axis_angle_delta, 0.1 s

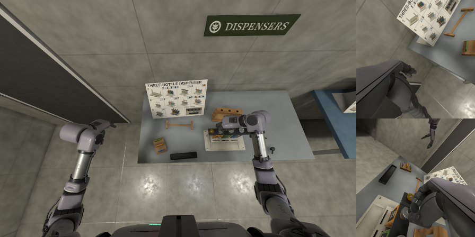R 415 -290 197, 0 0 -100, 18 98 0, 23, tips 14 27 124, 22 66 125, 5 65 126, -12 43 56, -28 40 51. L 394 404 240, -22 22 -95, -92 26 28, 96, tips 15 12 123, 26 -105 124, 5 -106 125, -16 -106 122, -40 -102 103. Base. Camera 216 -2 917, 36 -1 -93, -3 -100 0

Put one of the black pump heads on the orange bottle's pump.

right position: 0.0 0.0 0.0; rotation: -0.87 0.48 0.11 0.1; gripper: 2.6; thumb: 0.0 -0.2 0.0; index: 0.0 0.2 0.0; middle: 0.0 0.2 0.0; ring: 0.0 0.0 0.0; little: 0.0 0.0 0.0
left position: 0.0 0.0 0.0
base: 0.0 0.0 0.0
